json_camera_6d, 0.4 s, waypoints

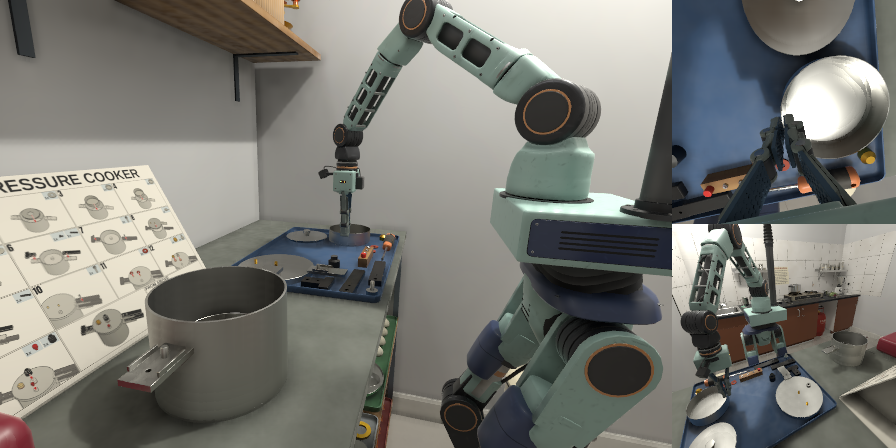R 28 18 1079, -2 97 23, 26 -22 94, 4. Base. Camera 1124, 2 -97 -23
{"arm": {"position": [0.028, 0.018, 1.079], "rotation": [-0.966, -0.080, 0.246, 0.257, -0.216, 0.942], "gripper": 0.004}, "base": [0.000, 0.000, 0.000]}

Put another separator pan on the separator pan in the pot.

{"arm": {"position": [0.029, 0.005, 1.075], "rotation": [-0.966, -0.081, 0.246, 0.258, -0.216, 0.942], "gripper": 0.000}, "base": [0.000, 0.000, 0.000]}
